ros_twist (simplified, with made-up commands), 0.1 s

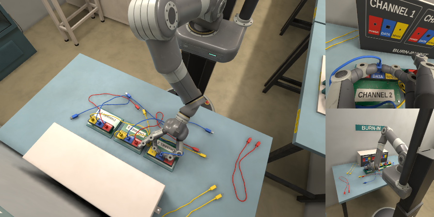R 601 52 68, 85 -15 -50, -7 -98 16, 7, tips 0 -18 158, 30 95 177, 0 12 160, -30 95 176. Base. Camera 778 136 839, -44 -20 -87, -43 90 1

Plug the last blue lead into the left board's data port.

twist: {linear: {x: -0.001, y: -0.002, z: -0.017}, angular: {x: 0.00, y: 0.00, z: 0.00}}
gripper: {position: 0.000}
thumb: {thumb_x: 0.000, thumb_y: 0.020, thumb_z: -0.010}
index: {index_x: 0.000, index_y: 0.000, index_z: 0.000}
middle: {middle_x: 0.000, middle_y: -0.026, middle_z: -0.021}
ring: {ring_x: 0.000, ring_y: 0.000, ring_z: 0.000}
cmd_vel: {linear: {x: 0.000, y: 0.000}, angular: {z: 0.00}}
